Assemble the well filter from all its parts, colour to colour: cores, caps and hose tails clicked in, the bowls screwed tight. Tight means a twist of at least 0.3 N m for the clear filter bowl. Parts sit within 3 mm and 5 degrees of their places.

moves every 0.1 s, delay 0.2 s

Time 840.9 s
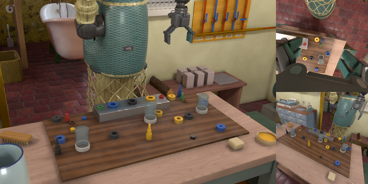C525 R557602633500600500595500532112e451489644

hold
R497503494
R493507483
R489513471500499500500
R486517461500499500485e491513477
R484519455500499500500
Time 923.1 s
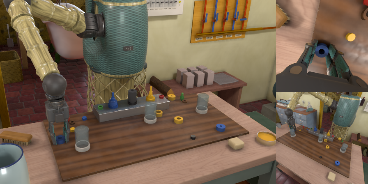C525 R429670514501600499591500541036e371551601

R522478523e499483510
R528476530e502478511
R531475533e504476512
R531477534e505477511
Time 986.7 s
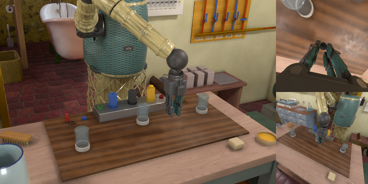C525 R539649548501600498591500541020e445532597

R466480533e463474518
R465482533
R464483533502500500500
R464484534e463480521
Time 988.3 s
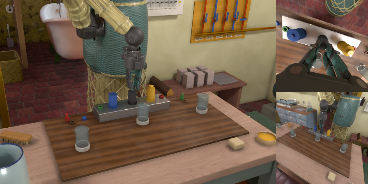C525 R502640580501600500591499541020e410511614

R500504500
R500505500
R500505501
R500505501
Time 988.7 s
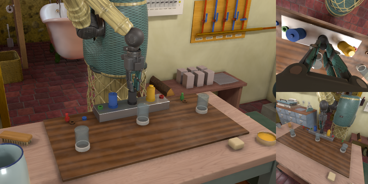C525 R502641580501600500591499541020e411511614

hold
hold
R500502500
hold
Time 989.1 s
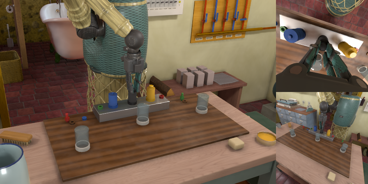C525 R502643580501600500591499541020e412511613

R500501500
R500500500
R500499500
hold
hold
R500499500500500500512
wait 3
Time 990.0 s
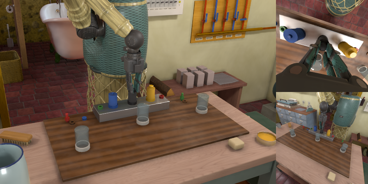C525 R502643580501600500591499541033e412511613

hold
hold
R500490500
R498479500e489494508
R490476497e481495510
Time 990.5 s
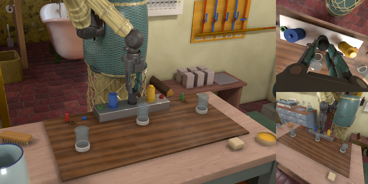C525 R501642580501600500591499541032e411511614

R479480493e475498510
R467489487e467503509
R458497484500500500503e463507507
R454504483e463510506
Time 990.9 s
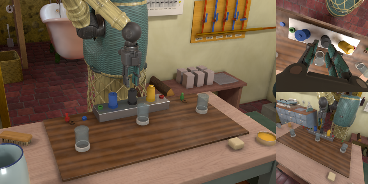C525 R493633576501600500591499541032e400510618

R454508483e465511505
R455511483e467513504
R456514483e470514503
R457518484e473515502
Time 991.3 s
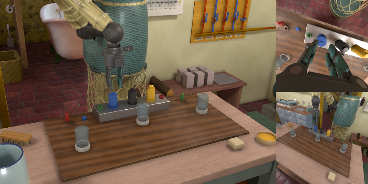C525 R473636568501600500591499541035e383515619

R459522485e476516500
R464529487e481518497
R469535488e486519493
R477537491e493517490
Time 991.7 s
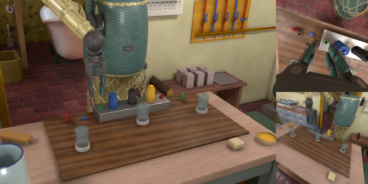C525 R455646560501600500591499541035e372523619

R486536495e500514487
R493531498e504511488
R498522499e505508491
R500511500e503504495
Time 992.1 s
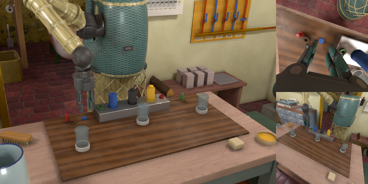C525 R448660557501600500591499541035e370530614

Re501501498
R500499501
hold
R500500500
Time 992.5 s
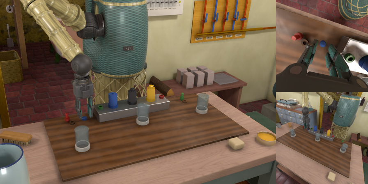C525 R447665557501600500591499541035e371532612

R501506500
R501512500
R500513500
R500511501
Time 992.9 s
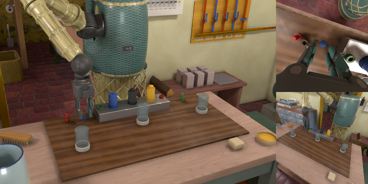C525 R447667557501600500591499541035e372532611

hold
R501501500
R501499500
R501499500499500500473
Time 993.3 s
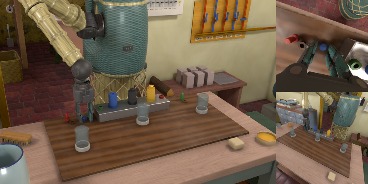C525 R447671557501600500591499541035e373533610

hold
hold
hold
R500500500
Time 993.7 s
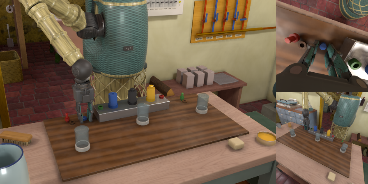C525 R447670557501600499591500541020e374533610

hold
hold
hold
R501490501e496498504
R503478502e494494509
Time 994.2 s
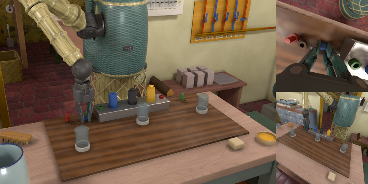C525 R447670557501600499591500541019e373533610

R508467503e497488512
R513461505501500501500e500484513
R521460508
R527463510
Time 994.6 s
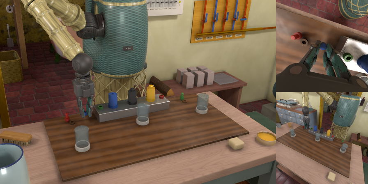C525 R450657558501600499591500541019e371528615

R532468511e514483506
R535472512
R536476513
R537479513
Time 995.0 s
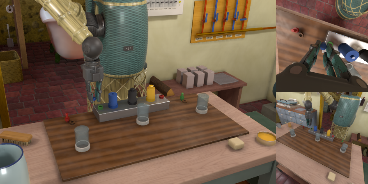C525 R463643564500600499591500541019e378520618

R533487512500499499500e519491498
R526495510e515496495
R516505506e512500494
R508511503e508503493
